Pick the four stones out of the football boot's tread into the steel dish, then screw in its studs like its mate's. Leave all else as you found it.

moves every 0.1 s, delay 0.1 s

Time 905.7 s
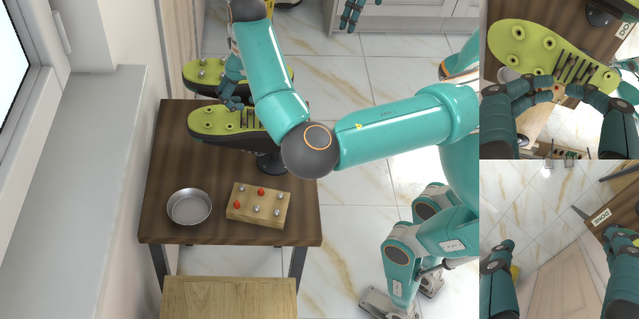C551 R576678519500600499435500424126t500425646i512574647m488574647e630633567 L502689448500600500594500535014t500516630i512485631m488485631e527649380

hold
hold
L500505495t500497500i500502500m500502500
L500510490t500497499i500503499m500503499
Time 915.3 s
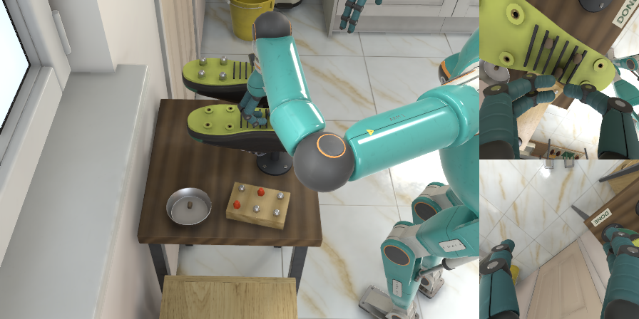C551 R576678519500600499435500424126t500425646i512574647m488574647e630633567 L513697444500600500593500537009t500514629i512487631m488488630e531647372

hold
L499506501
L498512502
L499513502
L499510502
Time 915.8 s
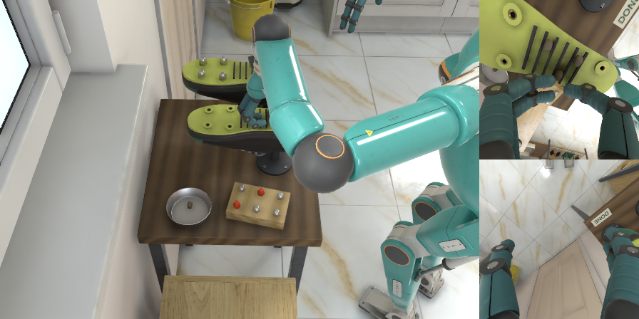C551 R576678519500600499435500424126t500425646i512574647m488574647e630633567 L513699444500600500593500537009t500514629i512487631m488488630e531648373

L499507501
L500505500
hold
L500501500
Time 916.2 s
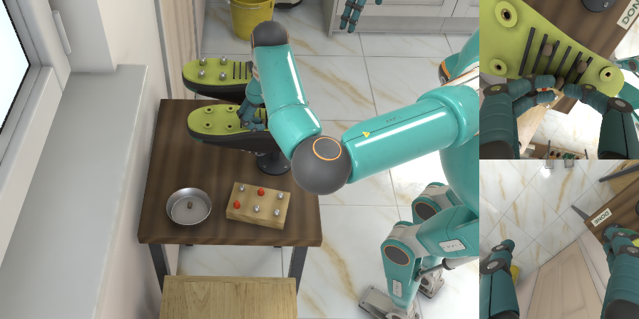C551 R576678519500600499435500424126t500425646i512574647m488574647e630633567 L513703445500600500593500537009t500514629i512487630m488488630e531650373

hold
Lt500500501
Lt500496501i500504501m500504501
Lm500505500
Lt500496500i500505500m500505500
Lt500496500i500499500m500505500
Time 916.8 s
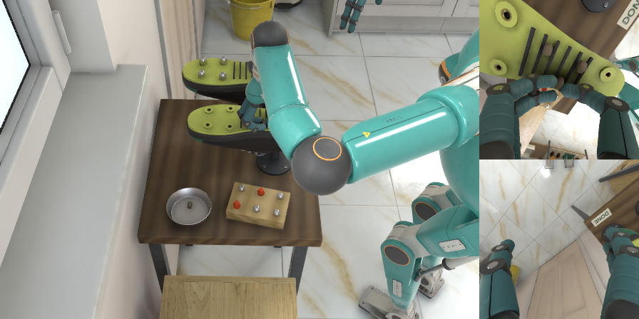C551 R576678519500600499435500424126t500425646i512574647m488574647e630633567 L513703445500600500593500537004t500511629i512489631m488490631e531650373

Lt500498499i500502499m500501499
Lt500494496i500506497m500504497
Lt500491493i500511494m500507495
Lt500489492i500512494m500507495
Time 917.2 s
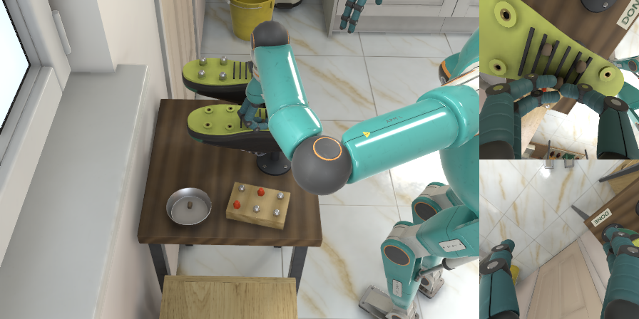C551 R576678519500600499435500424126t500425646i512574647m488574647e630633567 L513703445500600500593500537001t500510629i512489631m488495629e531650373

Lt500488492i500513494m500506497
hold
Li500514493
L500500500
L500498500
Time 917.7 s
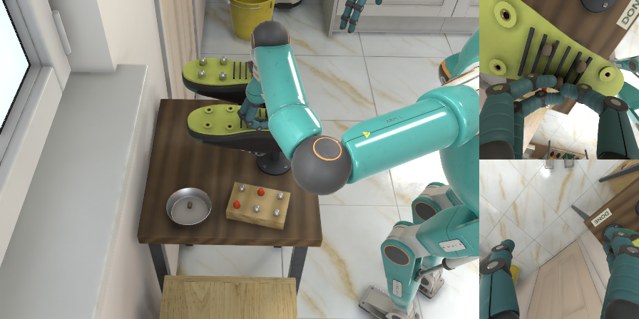C551 R576678519500600499435500424126t500425646i512574647m488574647e630633567 L513703445500600500593500537000t500509630i512489631m488500627e531650373

L500496500
L500495500
L499493500
L499492500
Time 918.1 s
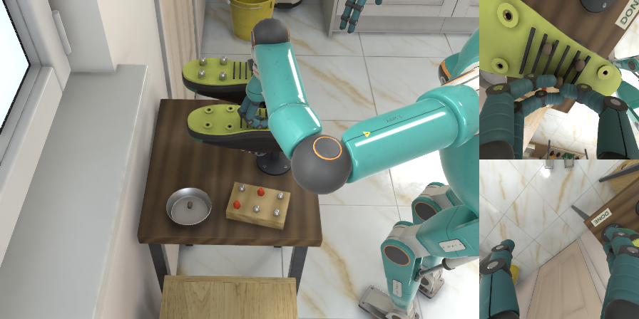C551 R576678519500600499435500424126t500425646i512574647m488574647e630633567 L513701445500600500593500537000t500509630i512488631m488500627e531649373

L500494500
hold
hold
hold
L498489498t500490494i500513494m500502500
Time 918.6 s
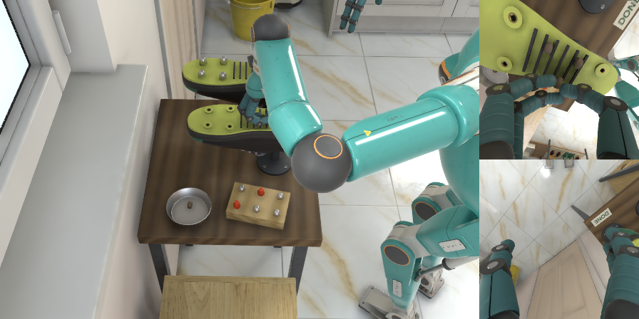C551 R576678519500600499435500424126t500425646i512574647m488574647e630633567 L513699445500600500593500537000t500509630i512488631m488500627e531649373

L493479495t500492495i500511495m500501500
L480482486t500493495m500500501
L469491477500499500500t500494496i500510496m500499501
L462497472500494500500t500495496i500509495
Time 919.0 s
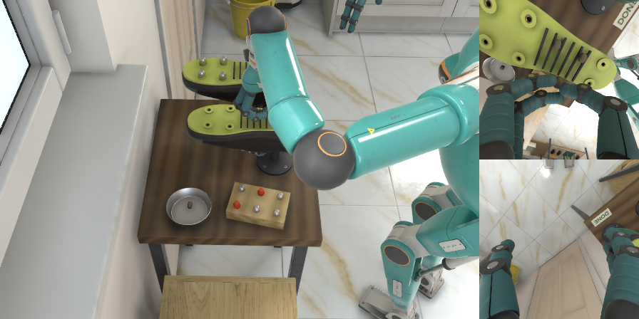C551 R576678519500600499435500424126t500425646i512574647m488574647e630633567 L509693442500600500593500537000t500509630i512489632m488499628e531646372

L460500471500488500500i500509496m500499500
L459500470500482501500t500495496i500508496m500499500
L460501470500478501500
L460502471499476501500t500495497
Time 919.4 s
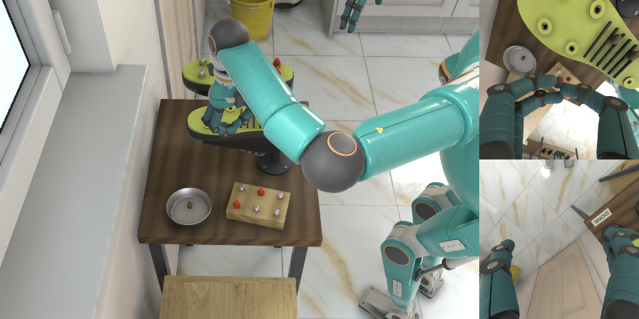C551 R576678519500600499435500424126t500425646i512574647m488574647e630633567 L492692430501600500586499551000t500510630i512489632m488498628e534643369

L461506472499475500500
L463513474500475500500m500499500
L467523476500476501500m500499501
L475534481499476501500
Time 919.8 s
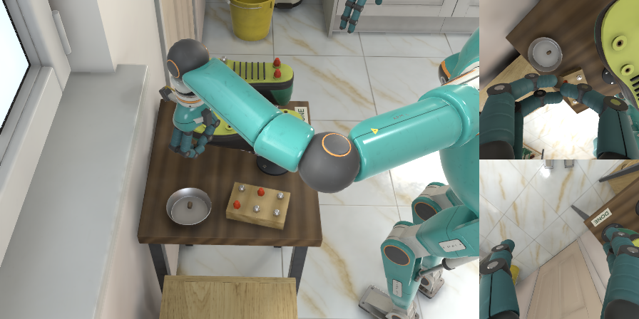C551 R576678519500600499435500424126t500425646i512574647m488574647e630633567 L475695418501600501561499579000t500510630i512489632m488498628e532646371

L483542487499476501500t500496497
L491547493500475502500
L497546498500476502500
L500542500500476501500
